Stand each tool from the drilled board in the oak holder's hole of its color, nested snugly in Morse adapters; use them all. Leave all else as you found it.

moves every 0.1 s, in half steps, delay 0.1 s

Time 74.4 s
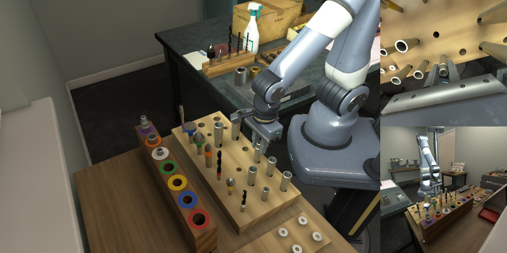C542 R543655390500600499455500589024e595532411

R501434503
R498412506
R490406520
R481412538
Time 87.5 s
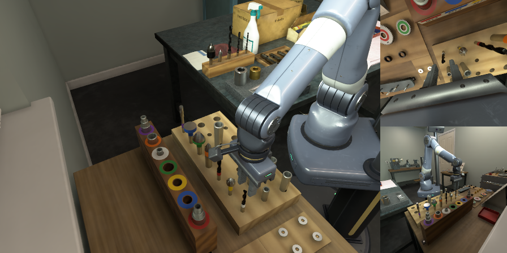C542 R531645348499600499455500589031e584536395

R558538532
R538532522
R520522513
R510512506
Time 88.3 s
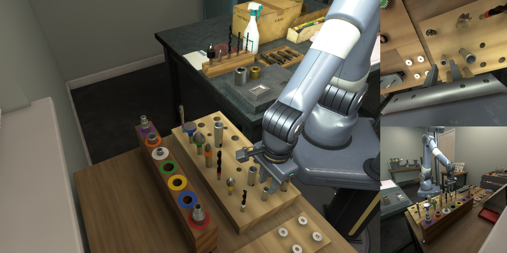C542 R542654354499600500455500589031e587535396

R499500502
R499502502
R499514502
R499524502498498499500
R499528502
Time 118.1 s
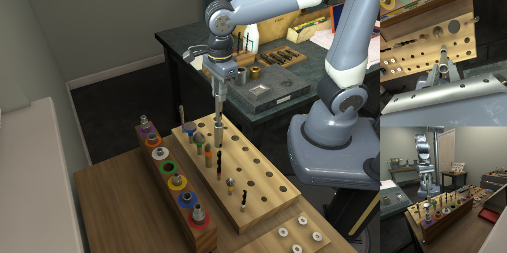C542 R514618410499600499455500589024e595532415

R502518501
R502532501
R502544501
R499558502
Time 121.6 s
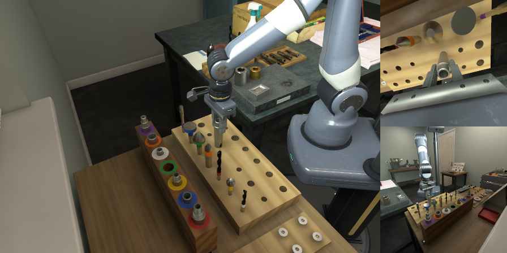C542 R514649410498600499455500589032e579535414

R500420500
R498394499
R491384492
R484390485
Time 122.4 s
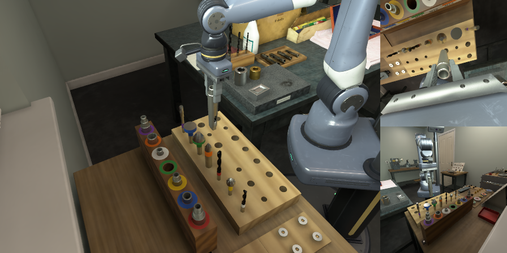C542 R508612404499600499455500589032e590533414

R423488428
R424502426
R424512426
R427516428
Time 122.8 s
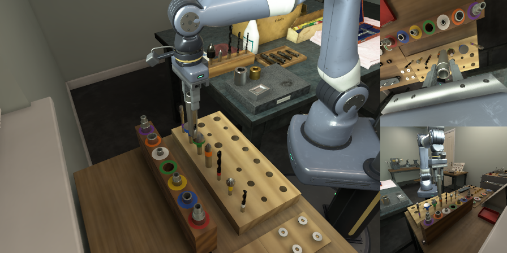C542 R491609389499600500455500589032e574538408

R435520438
R447522450
R465520466
R483514482
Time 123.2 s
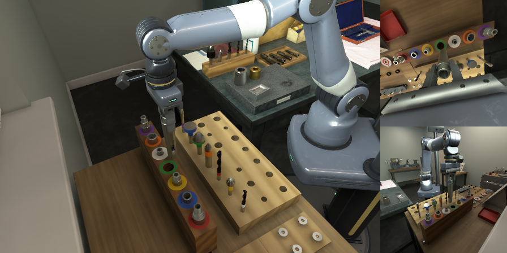C542 R476615373499600500455500589032e556549399

R494506494
R500502500
hold
hold
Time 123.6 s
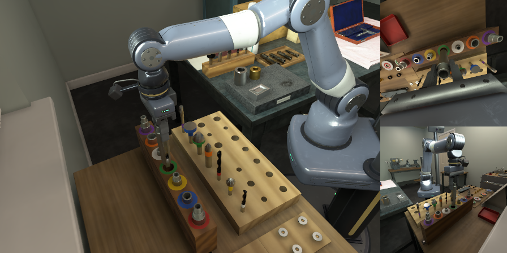C542 R474617372499600499455500589032e555549399

hold
hold
hold
R505494503
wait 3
R505498503
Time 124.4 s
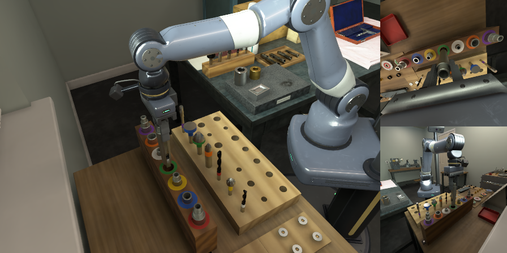C542 R474617372499600499455500589032e555549399

R505502503498498499500
R505508503
R502516504
R502534504
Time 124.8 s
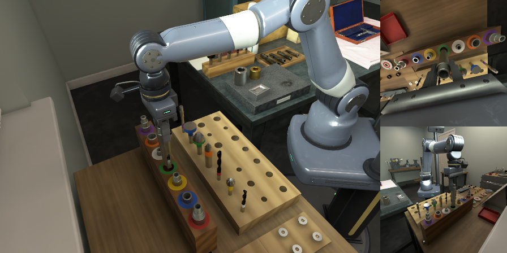C542 R475619372499600499454501589032e555549399

R502554501
R502572501
R502584501
R503582502
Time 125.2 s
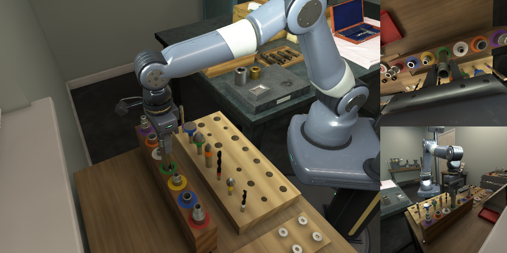C542 R474634372499600499454501589032e552552398

R503574502
R502548501
R503524502501500498500
R503504502
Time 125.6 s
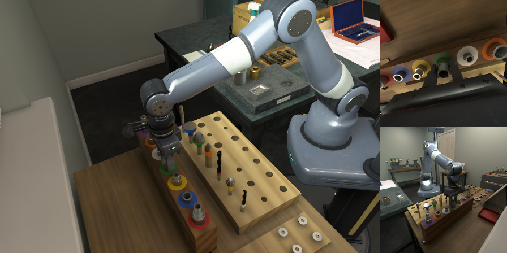C542 R474648372499600499454501589032e549555397

hold
hold
R503496502500500500507
R503498502500500500510
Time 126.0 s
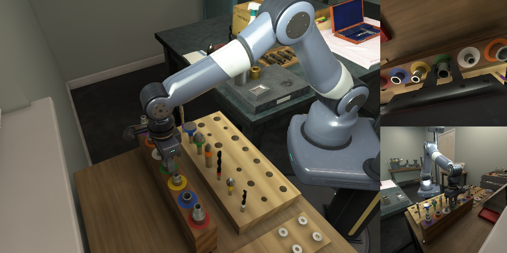C542 R474649372499600499454500589032e548555397

hold
hold
hold
R503496502
R503484502
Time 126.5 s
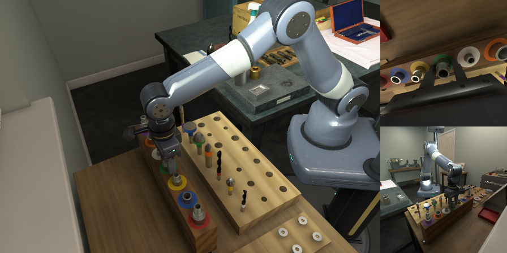C542 R474649372499600499454500589042e548555397

R502466501
R503442502
R507428504
R520440513
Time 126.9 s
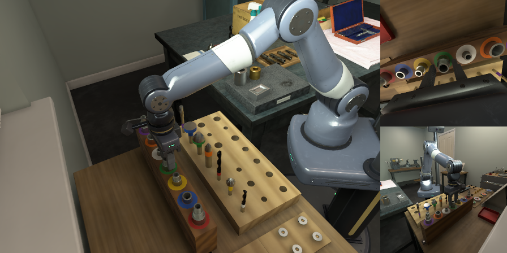C542 R475642372499600499454500589042e551553397

R538460522
R562484532
R578498542500500500494
R583506545
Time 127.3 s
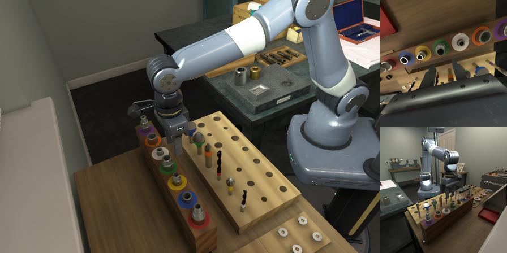C542 R482633376499600499454500589042e559546401

R581508544
R569514537
R556516528
R538516519
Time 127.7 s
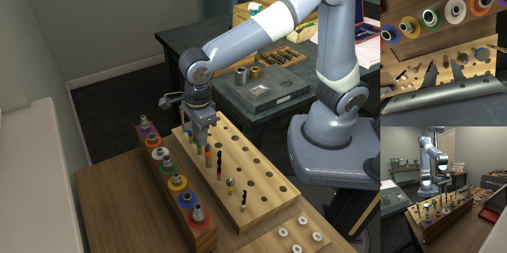C542 R499636385499600499454500589036e572539406

R519512512
R507510507
hold
hold
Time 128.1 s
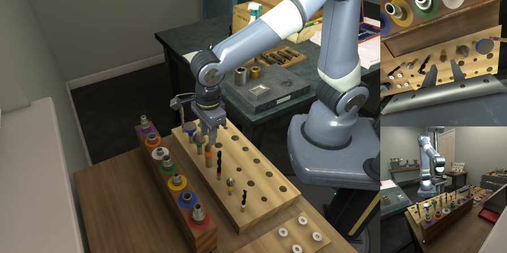C542 R504639387499600499454500589036e576537407

R500500500
hold
hold
R502498501
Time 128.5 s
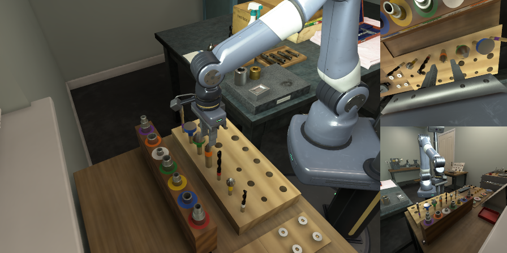C542 R504639387499600499454500589036e575537407

hold
R502508501500502500500
R502524501
R500542500
R500558500499500502500
R502558501
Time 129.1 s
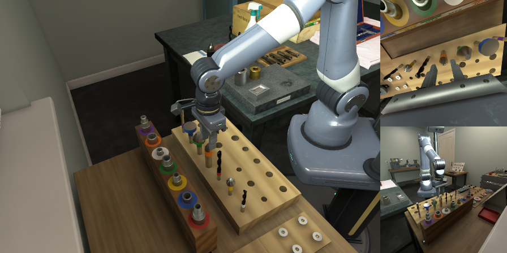C542 R504644387499600499455500589036e573538406

R502540501
R502522501
hold
hold
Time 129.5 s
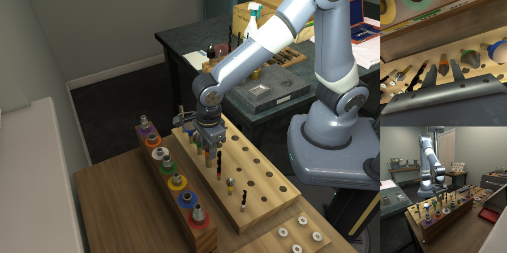C542 R504654387499600499455500589036e568541405

R501498503500500500476
hold
R502500501
hold
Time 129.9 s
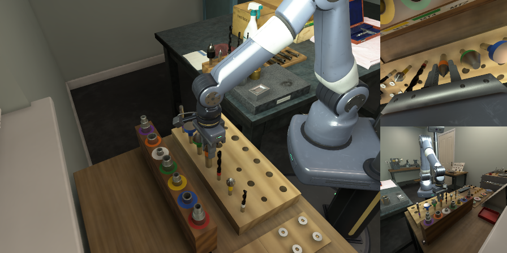C542 R504654387499600499455500589023e568541405

hold
hold
R502482501
R502460501
R501428503
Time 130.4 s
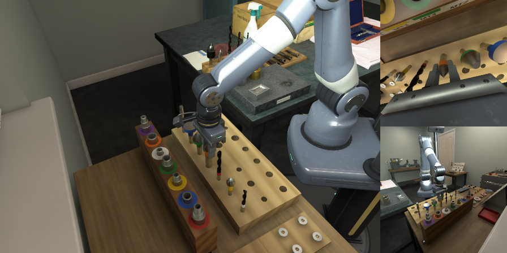C542 R504652387499600499455500589023e570540406

R496406502
R479408508
R456422513
R433438519
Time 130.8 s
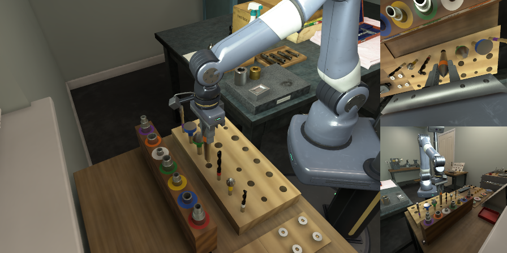C542 R501634388499600499455500589023e575538408

R418446524
R413452525
R413452525
R413454525
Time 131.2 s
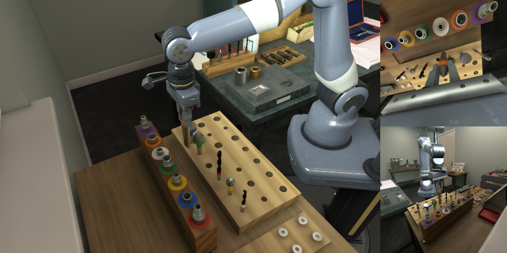C542 R486624392500600499455501589023e566541408

R415456527
R424468523
R436480519
R456492513
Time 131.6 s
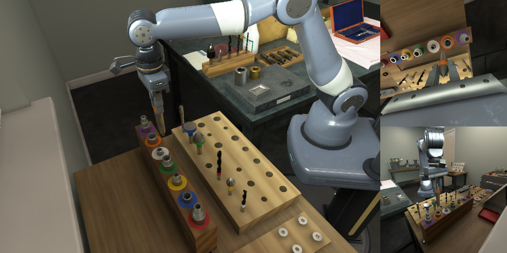C542 R467616398500600499455501589023e552550409

R476502508
R490502505
R499502502
hold
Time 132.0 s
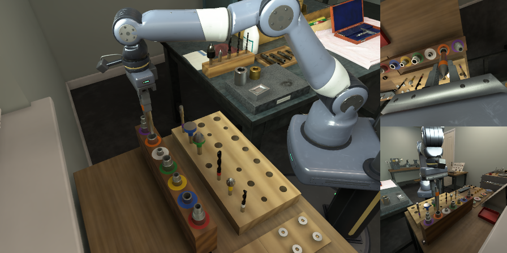C542 R460616400499600499455500589023e545556409

R502498501
hold
hold
hold
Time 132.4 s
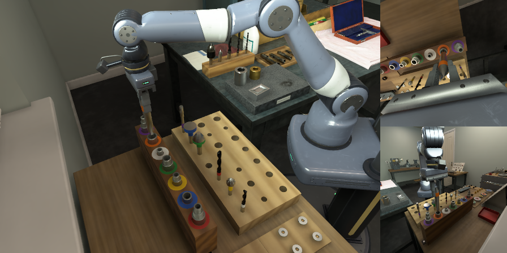C542 R460617400499600499455500589023e545556409

R504500500
R504506500
R504510500
R503516502
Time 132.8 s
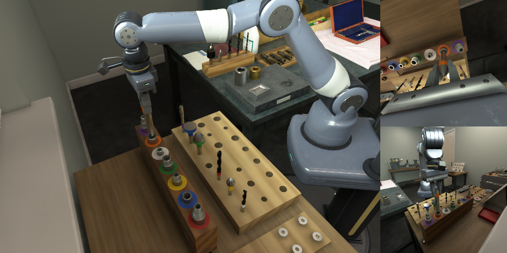C542 R460619400499600499455500589023e545556409

R502528501
R503542502
R502558501
R502566501
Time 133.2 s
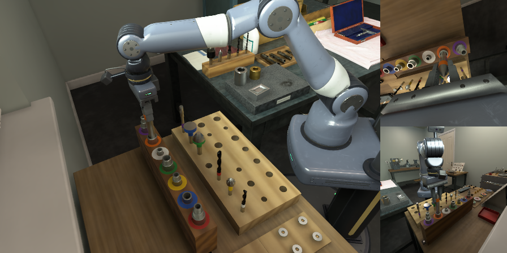C542 R460626400499600499455500589023e545556409

R502566501
R503556502
R503540502
R503522502
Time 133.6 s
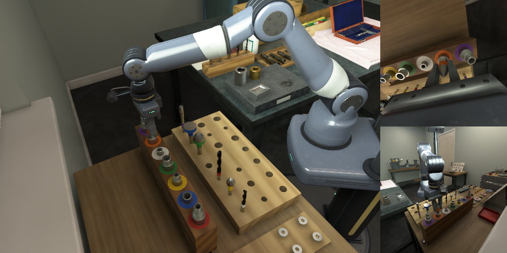C542 R460641400499600499455500589023e542559409

R503508502
hold
hold
R503498502500500500507
R503498502500500500510
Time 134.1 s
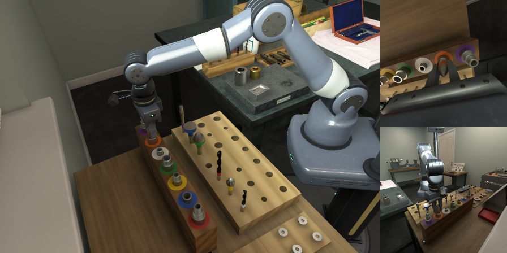C542 R460642400499600499455500589023e542559409

hold
hold
hold
R502496501
R502484501
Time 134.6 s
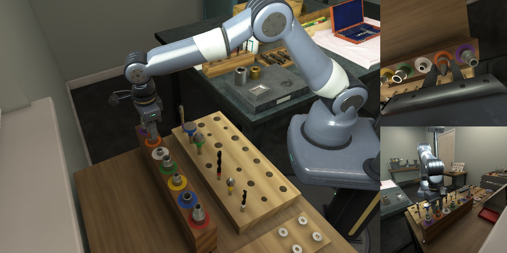C542 R460642400499600499455500589033e542559409

R502466501
R502440501
R503424502500498500500
R511430505500494500500
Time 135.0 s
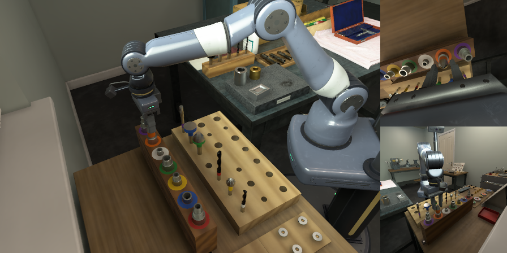C542 R460633400498600499455500589033e543558409

R520452510500490500500
R538486519500478500500
R557516529500466500500
R569534537500462500500
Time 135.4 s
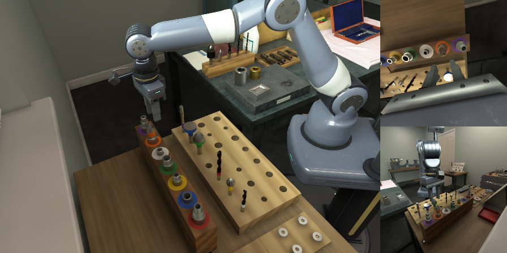C542 R468627403499600499441500580033e551551411

R576542541500462500522
R576546541500464500500
R573546539501462498500
R559544530501462498500
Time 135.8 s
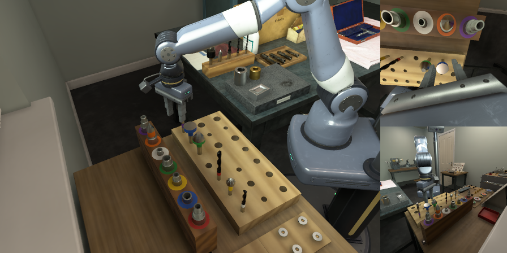C542 R482636411499600499423500563047e560545414

R543542522502464501500
R526534514502470501500
R514522509500478500500
R505514503
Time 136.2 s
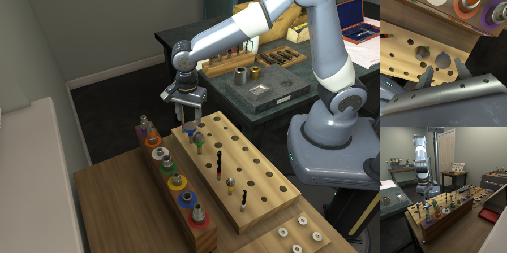C542 R490645415499600499409499542055e564542416

R502506501
R503500499500500500500
hold
hold
hold
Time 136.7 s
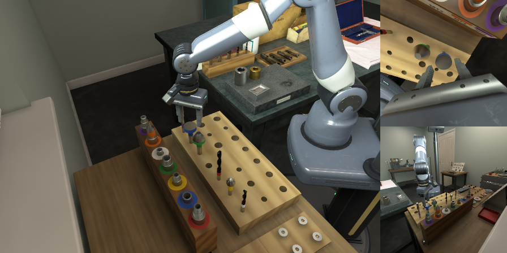C542 R490646415499600499408499539055e563542416

hold
R500500500
hold
R500500500
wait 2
R502512501
R502528501
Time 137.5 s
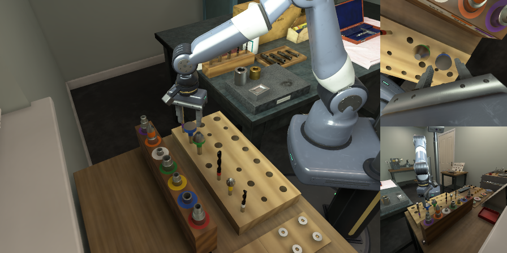C542 R490647415499600499408499539055e562543416

R500544500
R500552500
R502544501
R502526501
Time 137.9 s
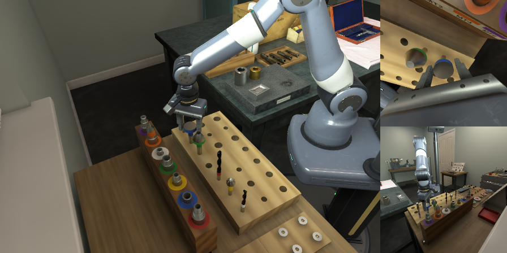C542 R490656415499600499408500539055e558545416

R502510501
hold
hold
R502500501501500498476
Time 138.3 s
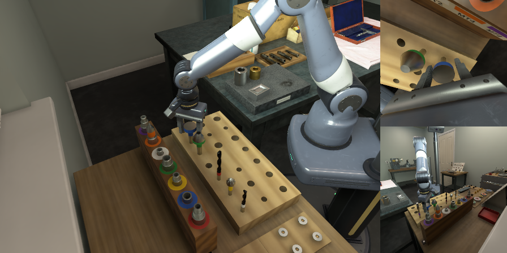C542 R490659415499600499408499539055e557547416

hold
hold
hold
hold
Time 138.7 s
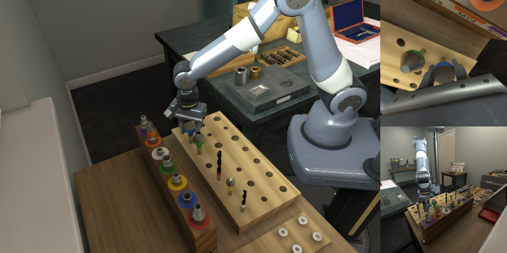C542 R490659415500600500408500539043e556547416

hold
R503480499
R503456499
R502426501
R501404498
R502394489
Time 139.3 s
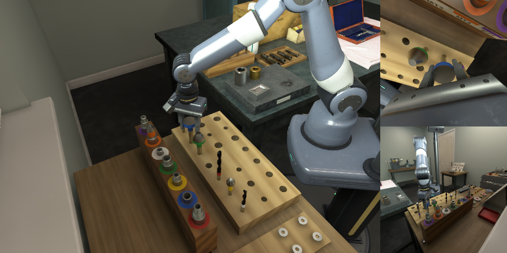C542 R490651415500600500408500539043e560544416

R501396479
R501402472
R502414463
R501438442
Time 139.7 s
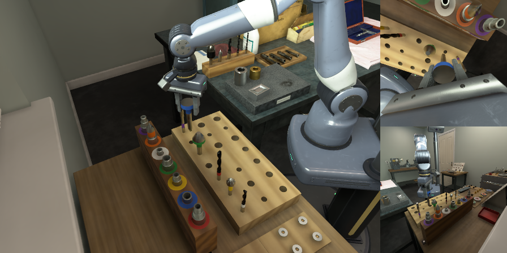C542 R490626410500600500408500539043e570539414

R500462422499500502500
R499482407
R500490403
R500490398
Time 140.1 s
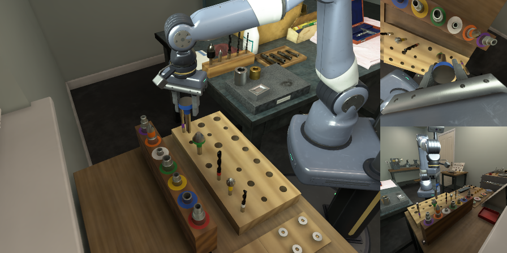C542 R489620392499600500408499539043e570539407

R500490398
R500490398
R499490400
R501494401
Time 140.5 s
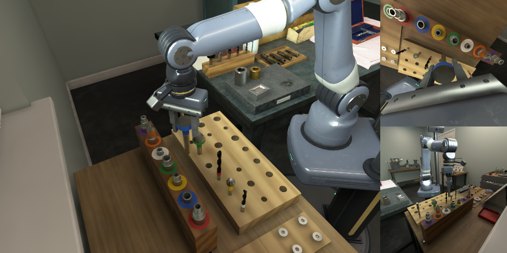C542 R489618372499600500408499539043e567542401

R500498403
R500506417
R501514432
R501516458
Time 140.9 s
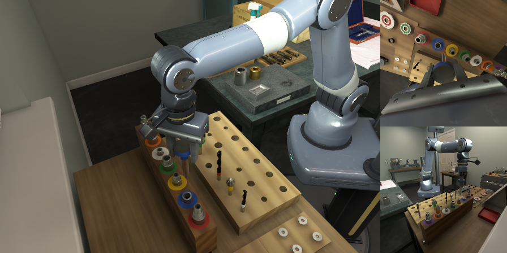C542 R488619351499600500408500539043e563547391

R502512478
R503506492
R503502499
hold
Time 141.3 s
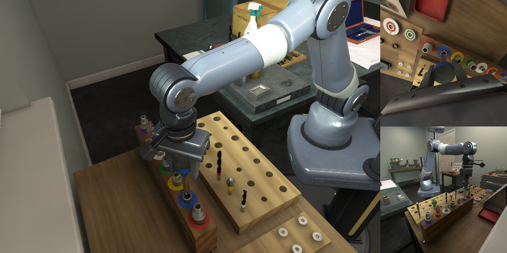C542 R488622344499600499408500539043e561549388

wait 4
R502496504
hold
hold
hold
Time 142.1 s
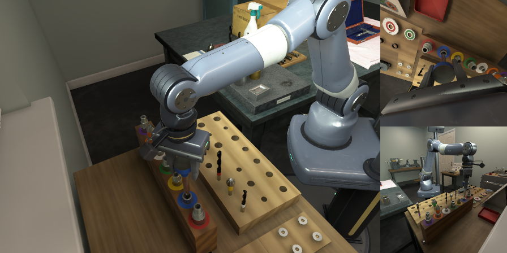C542 R488623344499600499408500539043e561549388

R502502501
R501506503
R502512504
R502516504
R502532501
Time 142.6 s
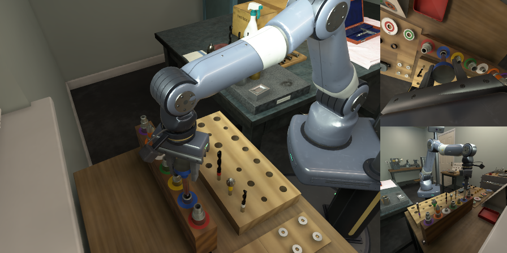C542 R488625344499600499408500539043e560549388

R502550501
R502568501
R503574502
R503554502
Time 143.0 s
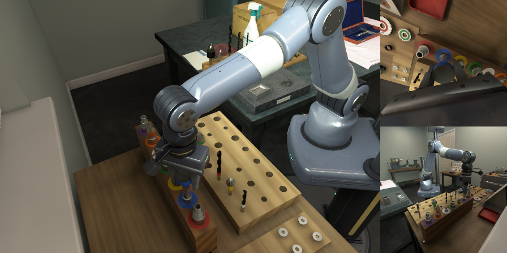C542 R488638344499600499408500539043e557552386

R503526502
R503506502
hold
hold
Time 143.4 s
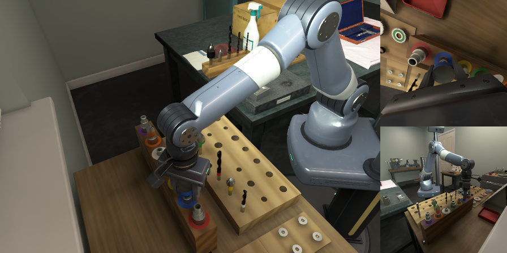C542 R488644344499600499408499539043e556553385

R503500502500500500505
R503500502500500500510
R503500502500500500509
hold
